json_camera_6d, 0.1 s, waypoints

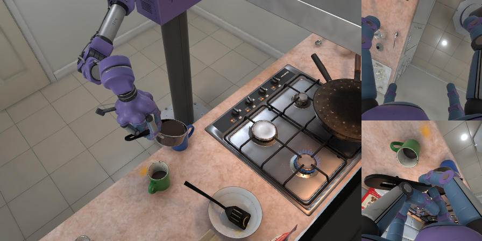R -109 46 1026, 25 66 70, 64 -66 39, 0, tips 0 29 128, 10 -6 173, 0 38 187, -10 -6 174. L 433 -767 1368, 20 79 58, -94 31 -11, 195, tips 0 110 179, 110 0 179, 0 -110 179, -110 0 179. Camera 1061, -8 -61 -79
{"right": {"position": [-0.109, 0.046, 1.026], "rotation": [-0.722, -0.355, 0.595, 0.645, -0.658, 0.390], "gripper": 0.000, "thumb": [0.000, 0.029, 0.128], "index": [0.010, -0.006, 0.173], "middle": [0.000, 0.038, 0.187], "ring": [-0.010, -0.006, 0.174]}, "left": {"position": [0.433, -0.767, 1.368], "rotation": [0.269, 0.521, -0.810, -0.943, 0.315, -0.110], "gripper": 0.195, "thumb": [0.000, 0.110, 0.179], "index": [0.110, 0.000, 0.179], "middle": [0.000, -0.110, 0.179], "ring": [-0.110, 0.000, 0.179]}}

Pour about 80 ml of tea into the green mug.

{"right": {"position": [-0.109, 0.043, 1.026], "rotation": [-0.719, -0.349, 0.601, 0.644, -0.658, 0.389], "gripper": 0.000, "thumb": [0.000, 0.026, 0.132], "index": [0.000, 0.000, 0.166], "middle": [0.000, 0.034, 0.186], "ring": [-0.002, 0.001, 0.168]}, "left": {"position": [0.433, -0.767, 1.368], "rotation": [0.269, 0.521, -0.810, -0.943, 0.315, -0.111], "gripper": 0.195, "thumb": [0.000, 0.110, 0.179], "index": [0.110, 0.000, 0.179], "middle": [0.000, -0.110, 0.179], "ring": [-0.110, 0.000, 0.179]}}
